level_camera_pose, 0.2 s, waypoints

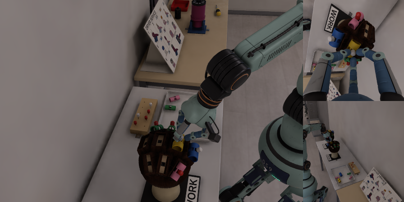R 57 588 525, -39 92 8, -90 -40 20, 16, tips 0 -16 146, 15 8 145, -13 7 145. Base. Camera 867, -4 65 75, 100 5 0
R514647381461592508410460520016t500500500i500500500m500500500 B500500500

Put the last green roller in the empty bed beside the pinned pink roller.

R516644381462592507411462523019t500498501i501501501m498501501
